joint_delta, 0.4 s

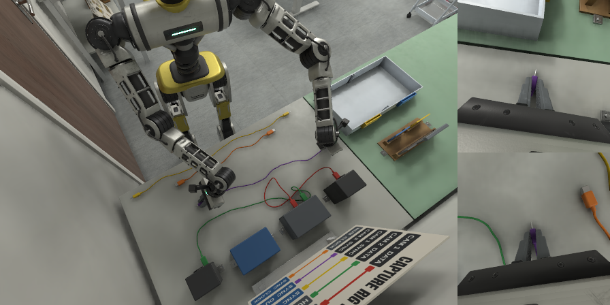R joints 45 -7 -44 43 0 -98 120, 515 -125 17, 4 -50 -87, -100 -7 0, 11. L joints 49 47 -70 64 42 -81 120, 467 475 18, -5 50 -86, 100 10 0, 11. Torso joints 477. Base. Camera 733 -64 926, -39 11 -91, 33 94 -3

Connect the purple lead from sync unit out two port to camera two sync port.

R492518496562501467475489 L510529508558504469494489 B500500500
